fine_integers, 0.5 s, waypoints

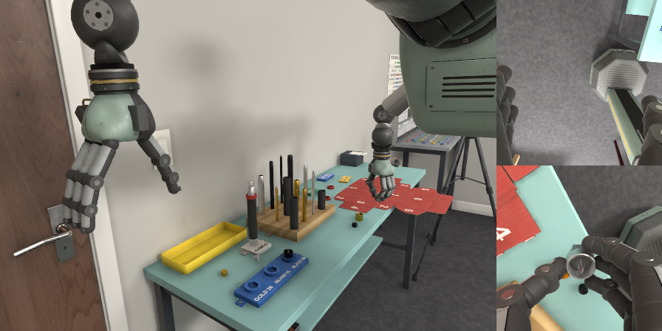R 357 -586 68, 0 1 -100, -92 40 0, 24, tips 0 -20 145, 23 12 145, 0 22 147, -23 12 145. L 406 417 368, 0 0 -100, 0 -100 0, 126, tips 0 76 145, 23 -74 147, 0 -74 147, -23 -74 147. Base. Camera 3 647 524, 61 -75 -26, -78 -62 -4
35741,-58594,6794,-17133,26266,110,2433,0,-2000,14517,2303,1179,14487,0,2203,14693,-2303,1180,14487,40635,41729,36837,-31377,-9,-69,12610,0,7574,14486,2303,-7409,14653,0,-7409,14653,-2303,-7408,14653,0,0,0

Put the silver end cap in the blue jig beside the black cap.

39505,-40406,10084,-19067,24912,51,933,0,-1190,14260,2303,1221,14492,0,948,14313,-2303,1223,14492,40672,41792,36804,-31388,-7,-76,12610,0,7576,14485,2303,-7410,14652,0,-7410,14652,-2303,-7410,14652,0,1,1
